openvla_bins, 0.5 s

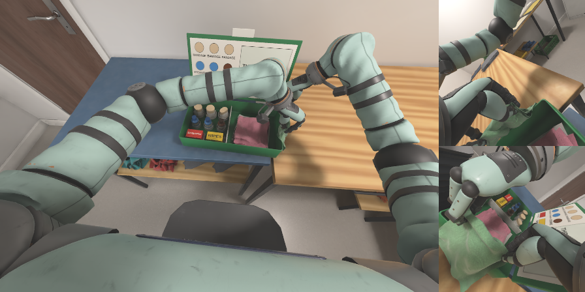R 229 -145 520, 6 47 88, -99 -11 13, 0, tips 12 31 105, 18 42 105, 4 43 107. L 214 -52 472, 7 47 88, -99 -9 12, 0, tips 6 -38 102, 17 -42 104, 5 -49 106. Base. Head 6 54. Camera 1342, -1 -47 -88

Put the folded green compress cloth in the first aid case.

95 131 144 127 137 123 0 128 128 128 128 128 128 128 128 128 94 131 144 127 136 123 0 128 128 128 128 128 128 128 128 128 128 128 128 128 128
